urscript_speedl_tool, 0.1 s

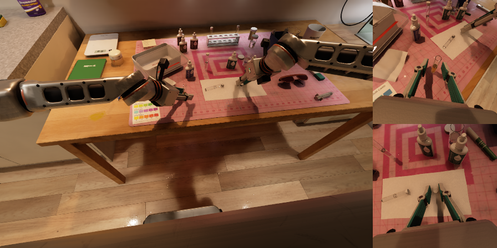R 256 476 554, -12 85 52, 98 0 22, 24. L -6 459 460, 52 64 57, 74 0 -67, 42. Camera 503, 0 83 56, 100 0 0

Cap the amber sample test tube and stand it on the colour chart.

speedl(in_tool([0.000, 0.000, 0.000, 0.00, 0.00, 0.00]), a=5) # right
rq_move(254) # right
speedl(in_tool([0.000, 0.000, 0.000, 0.00, 0.00, 0.00]), a=5) # left
rq_move(251) # left
